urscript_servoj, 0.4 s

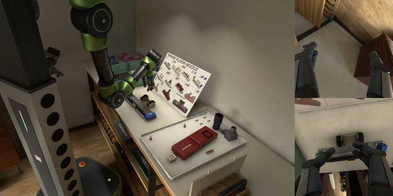R joints 10 4 112 35 -98 121, 495 -237 895, -2 -4 -100, -50 -86 4, 43, tips 0 -31 146, 12 29 147, -12 29 147. L joints 34 -23 128 -28 -110 -35, 282 427 853, 33 35 -88, -94 6 -33, 126, tips 0 75 145, 12 -74 147, -12 -74 147. Torso joints 638. Base. Camera -496 -797 1529, 74 41 -53, 50 -86 2
servoj([0.1769, 0.0614, 1.9579, 0.6181, -1.7189, 2.1090]) # right
rq_move(169) # right
set_thumb([0.000, -0.031, 0.146]) # right
set_index([0.012, 0.029, 0.147]) # right
set_middle([-0.012, 0.029, 0.147]) # right
servoj([0.5861, -0.4013, 2.2334, -0.4930, -1.9251, -0.6129]) # left
rq_move(0) # left
set_thumb([0.000, 0.075, 0.145]) # left
set_index([0.012, -0.074, 0.147]) # left
set_middle([-0.012, -0.074, 0.147]) # left
set_torso([0.638])
set_base([0.000, 0.000, 0.0000])

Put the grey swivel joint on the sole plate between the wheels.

servoj([0.4370, 0.0883, 2.0023, 0.6073, -1.7436, 2.2006]) # right
rq_move(167) # right
set_middle([-0.012, 0.029, 0.146]) # right
